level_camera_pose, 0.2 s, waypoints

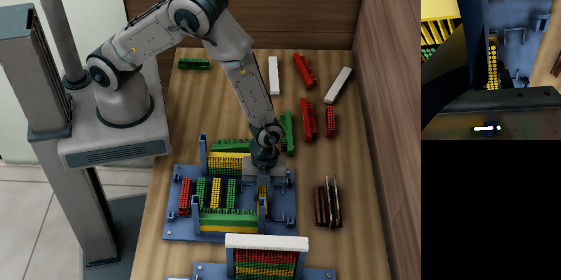R 93 1086 748, -2 98 -19, 100 0 -8, 24. Base. Camera 1928, -3 75 66, 100 4 0
R523772437498598481600500492024 B500500500

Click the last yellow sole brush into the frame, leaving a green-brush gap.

R523773437499598481600500493000
